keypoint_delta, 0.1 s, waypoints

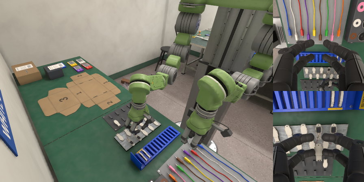R 20 561 466, 0 100 0, -75 0 -67, 13, tips 19 -15 130, 18 14 130, -18 15 131, -18 -15 131. L 224 473 338, 0 100 0, -75 0 -66, 18, tips 18 17 147, 18 -17 146, -18 -17 146, -18 17 146. Base. Camera 636, 1 59 81, 100 -2 0

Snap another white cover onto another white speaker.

R510519489496501497503501503i500500500m500497499r500503499 L500500501504500502497500495t500500500i500500500m500500500r500500500 B500500500
